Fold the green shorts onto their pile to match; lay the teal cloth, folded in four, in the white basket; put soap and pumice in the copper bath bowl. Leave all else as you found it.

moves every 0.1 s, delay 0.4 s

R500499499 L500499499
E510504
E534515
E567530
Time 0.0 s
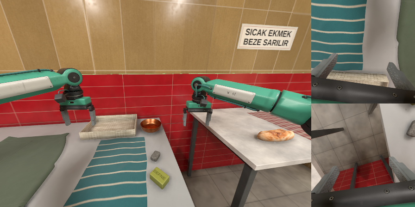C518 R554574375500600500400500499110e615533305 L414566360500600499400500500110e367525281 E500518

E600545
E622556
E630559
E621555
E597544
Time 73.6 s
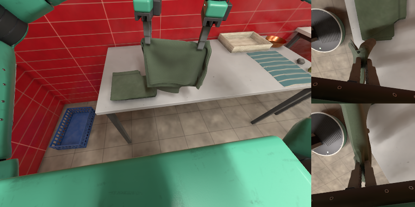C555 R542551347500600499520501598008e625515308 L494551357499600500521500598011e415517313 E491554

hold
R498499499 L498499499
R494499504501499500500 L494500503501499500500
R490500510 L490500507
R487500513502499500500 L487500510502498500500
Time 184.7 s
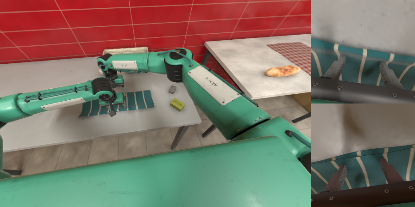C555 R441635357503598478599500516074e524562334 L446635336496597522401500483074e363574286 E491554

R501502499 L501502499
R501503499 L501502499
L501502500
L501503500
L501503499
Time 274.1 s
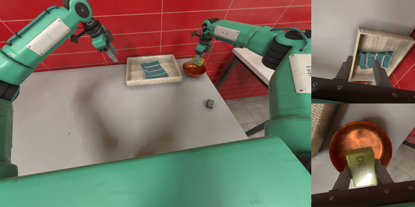C555 R576614418499600501566500575050e608545330 L451580377527595519483485598045e376559302 E491554

R501520509
R501522505
R501524501
R500523499500500500500
R499520499
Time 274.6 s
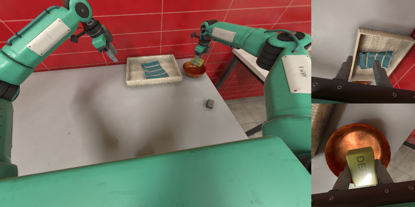C555 R576617421500600500565500576050e604548332 L451580377527595519483485598045e376559302 E491554

R499514499
hold
R501500498
hold
R500498498
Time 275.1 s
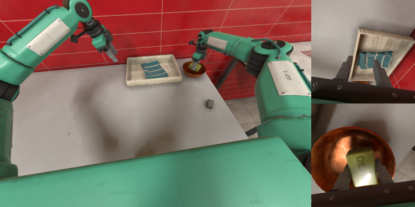C555 R577630423500600500565500576050e601555334 L451580377527595519483485598045e376559302 E491554

hold
R499499499
R500500499
R500501498
R500500498
R500500498
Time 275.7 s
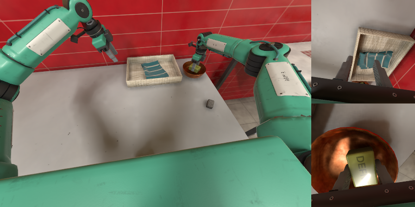C555 R577632423500600500565500576050e601556334 L451580377527595519483485598045e376559302 E491554

R499500499
R499500499
hold
R500500498
R500500498
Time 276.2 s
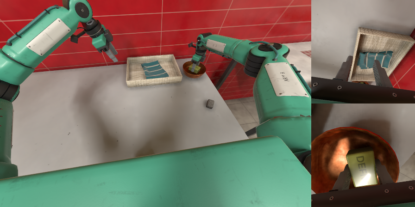C555 R577633423500600500565500576050e600557334 L451580377527595519483485598045e376559302 E491554

R500500498
R500500499
hold
R500498498
hold
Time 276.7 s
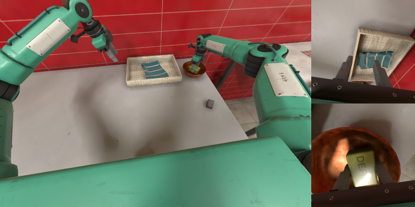C555 R577634423500600500565500576050e600557334 L451580377527595519483485598045e376559302 E491554

hold
hold
R499498499
hold
R499499499500500500511
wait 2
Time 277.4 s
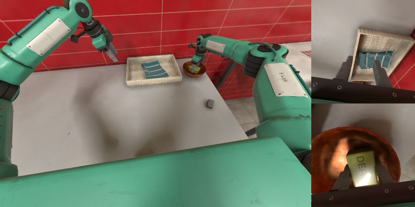C555 R577635422500600500565500576050e600558334 L451580377527595519483485598045e376559302 E491554

hold
R500498498
R500495498
R500491498
R500485499
R500479499
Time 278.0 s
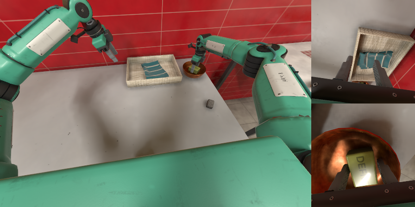C555 R577635423500600500565500576061e600558334 L451580377527595519483485598045e377559302 E491554

R500473497
R500469496
R500477497
hold
hold
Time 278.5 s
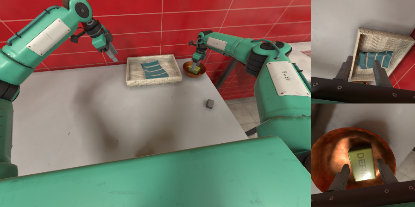C555 R577629423500600500565500576061e601555334 L451580377527595519483485598045e377559302 E491554

hold
R500489489500500500524
R501480479
R502477473
R502482471
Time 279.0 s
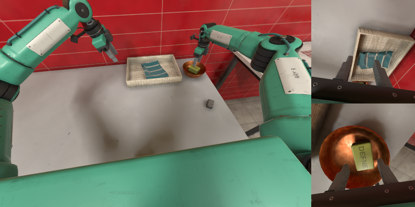C555 R577621422500600500565500576061e603551333 L451580377527595519483485598045e377559302 E491554

R502490468500499500500
R503496464500497500500
R504499458500496500500
R505498453500495500500e530496476
R505499449499495501500e530496473
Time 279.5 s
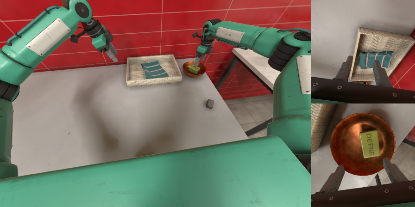C555 R577613413500600500565500576085e614545327 L451580377527595519483485598045e376559302 E491554

R505499447499495501500
R505499446499495500500
R505499446499495500500
R506499448499495500500
R505499452499495500500
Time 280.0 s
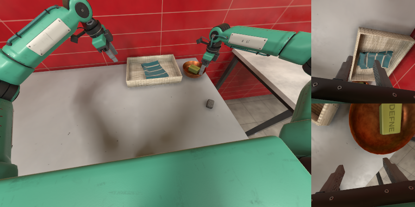C555 R580612390500600501560499580085e632542313 L451580377527595519483485598045e376559302 E491554

R504503457500496500500e517503474
R504508461499496500500
R504512465499497500500
R503515468499497500500
R503516470500497500500
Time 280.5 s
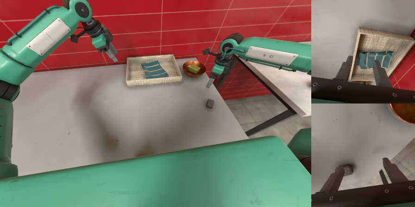C555 R583612363500600501552499586085e646545295 L451580377527595519483485598045e376559302 E491554

R502515474500497500500
R501508484
R500502494
hold
hold
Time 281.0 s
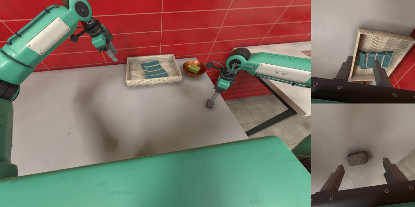C555 R585619345500600500546500589085e653549283 L451580377527595519483485598045e376559302 E491554

R499508500
R499517500
R498521500
R498521500
R498521500
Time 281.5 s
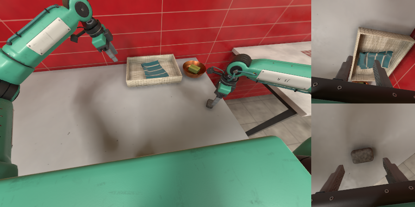C555 R585621341500600500545500589085e655550280 L451580377527595519483485598045e377559302 E491554

R499519500500501501500e496500508
R499511499
hold
hold
hold
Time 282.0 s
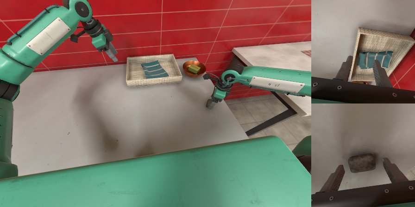C555 R585632342500600500545500589085e653552283 L451580377527595519483485598045e377559302 E491554

R500499499500500500496
hold
hold
R499499499500500500496
hold
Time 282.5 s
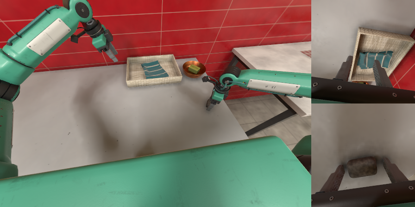C555 R585636342500600500546500589085e653552284 L451580377527595519483485598045e376559302 E491554

R499499500500500500496
hold
R499499499500500499496
hold
R500498499500500500496
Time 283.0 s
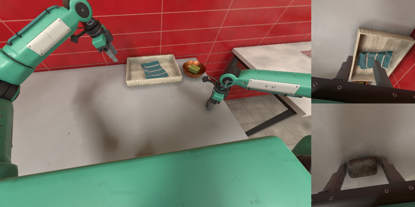C555 R585636342499600500546501589073e653552284 L451580377527595519483485598045e376559302 E491554

R500498499
R500499499501500500496
hold
R499499499500500500496
hold
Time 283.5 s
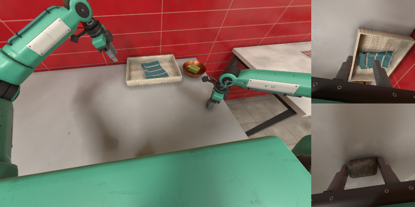C555 R585636342500600499546501589065e653552285 L451580377527595519483485598045e377559302 E491554

hold
hold
R500499499500500500496
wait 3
R499486501500497500500
R498473503501494500500
R498468505501493500500
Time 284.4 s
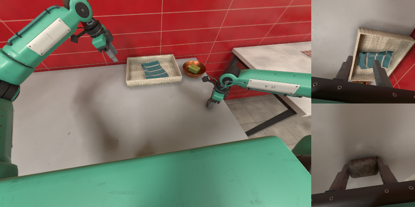C555 R585636342500600500546500589060e653552284 L451580377527595519483485598045e376559302 E491554

R498471506500493499500
R497477509500491499500
R496482512500489500500
R496484517500487500500
R495485521500486500500
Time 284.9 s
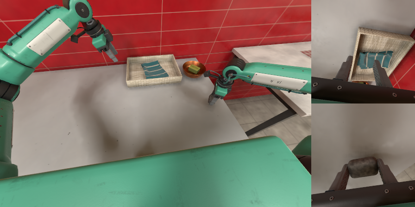C555 R584626344500600500539500592060e653551283 L451580377527595519483485598045e376559302 E491554

R493485526500485500500e487489522
R492486530501484500500
R491487535501483499500
R491489538501482499500
R490491539500481500500
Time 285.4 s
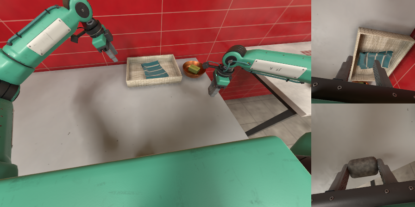C555 R582617353500600500517500599060e650548289 L451580377527595519483485598045e376559302 E491554

R490493539500481500500
R490495538501482500500e475494528
R491497536501482500500
R492499534501482500500
R492500532501483500500
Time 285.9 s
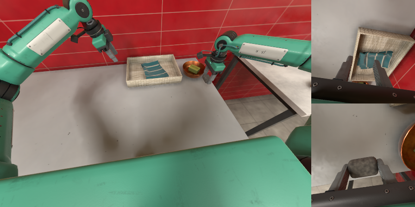C555 R578612373500600500483500599060e641543302 L451580377527595519483485598045e376559302 E491554

R492501530501484500500
R492501529501485500500
R493502527501486500500
R493503525500487499500
R494503523500488499500
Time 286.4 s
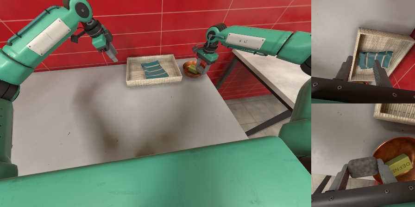C555 R573611392500600500452500588060e629542315 L451580377527595519483485598045e376559302 E491554

R494503522501489500500
R494504520501489500500
R495504518501490500500
R497502511
R499500503501498500500
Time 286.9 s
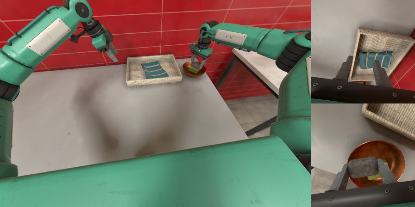C555 R570614406500600499432500573060e617545325 L451580377527595519483485598045e377559302 E491554

hold
hold
hold
hold
R500506499
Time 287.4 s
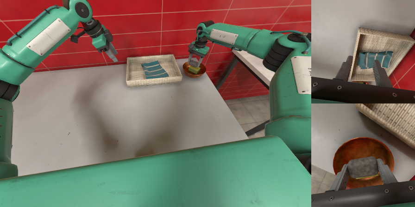C555 R568615413499600501424499565060e610547329 L451580377527595519483485598045e377559302 E491554

R500513499e493505505
R500519499499500499500
R500521499
R500524499500501500500
R501523499
R500520499
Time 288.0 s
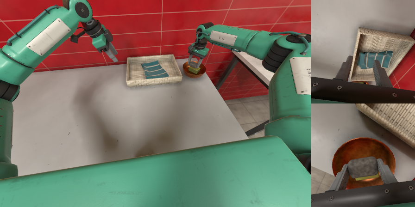C555 R568618413500600500424499565060e610548329 L451580377527595519483485598045e376559302 E491554

R500515499
R499508499
R500502499
hold
hold
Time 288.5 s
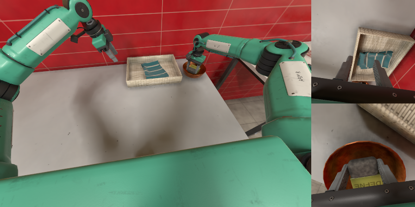C555 R568631413500600500425500566060e608554330 L451580377527595519483485598045e376559302 E491554

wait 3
R499499499
R499500499
R500501498
R500501498
R500501499
hold
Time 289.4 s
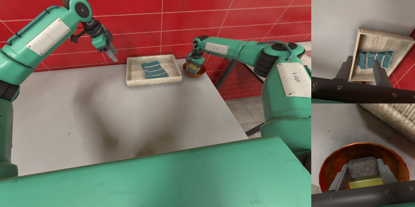C555 R568633413500600500425500566060e608555331 L451580377527595519483485598045e376559302 E491554

R499500499
R500501499
R500501498
R500500498
R500500499
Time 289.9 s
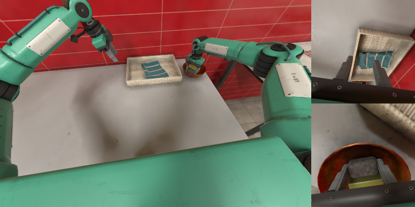C555 R568634413500600500425500566060e607555331 L451580377527595519483485598045e377559302 E491554

R500501499
R500499499
hold
hold
hold
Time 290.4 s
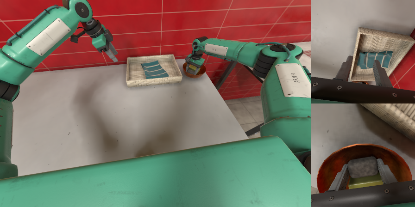C555 R568635413500600500425500566060e607556331 L451580377527595519483485598045e377559302 E491554

hold
hold
R500499499500500500510
hold
R499499499500500499500
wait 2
R500495498
R500490498
R500484499
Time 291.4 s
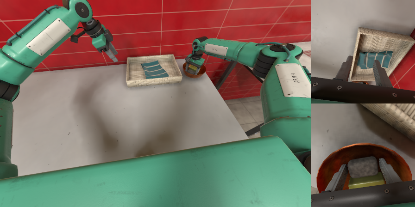C555 R568635413500600500425500566070e607556331 L451580377527595519483485598045e376559302 E491554

R500478499
R499471499
R499468499
R500477499
hold
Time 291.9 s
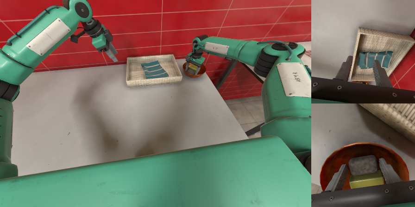C555 R568632413501600500425501566070e608554331 L451580377527595519483485598045e376559302 E491554

R500498499
hold
R500497499500500500540
R500486497
R501472495500500501500
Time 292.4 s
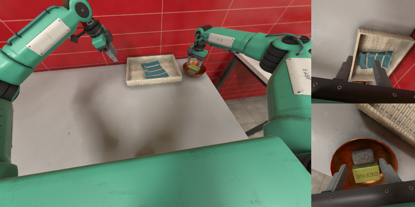C555 R568620413501600500425501566070e609549330 L451580377527595519483485598045e377559302 E491554

R502463491
R502460487501499501500
R503459482503499501500
R505458478506500501500e524479481
R508459471507500501500
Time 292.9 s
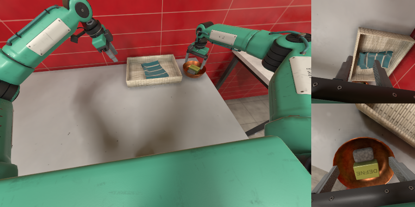C555 R569615412500600500425500566110e610547329 L451580377527595519483485598045e377559302 E491554

R509462464507500501500
R509468460507500501500
R509473460506500502500
R509479461505500502500
R509484464504500501500
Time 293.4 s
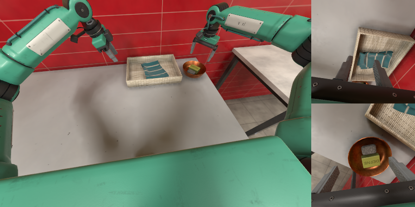C555 R571593403498600508424494565110e623536319 L451580377527595519483485598045e377559302 E491554

R505491477
R501496491
hold
hold
hold
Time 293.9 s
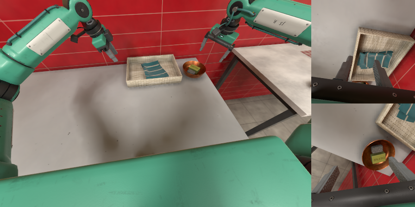C555 R576580383496598519424485563110e640535302 L451580377527595519483485598045e376559302 E491554

E513496
E538490
E571483
E603475
E630469
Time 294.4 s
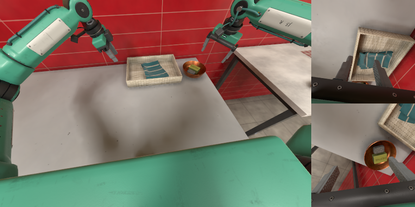C555 R577580381496598519424485563110e641536300 L451580377527595519483485598045e377559302 E491554

E647465
E652464
E646465
E629469
E602475
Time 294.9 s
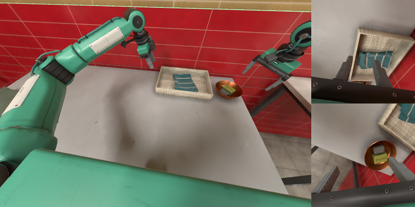C549 R628582340503598519453485587110e657538242 L510582384532595507521485597045e413561342 E513549

E567484
hold
hold
hold
hold
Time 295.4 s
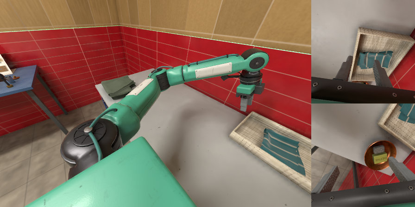C539 R671586223515598512524485596110e626542131 L613586335528595484581485557045e513565370 E556539

hold
hold
hold
hold
hold
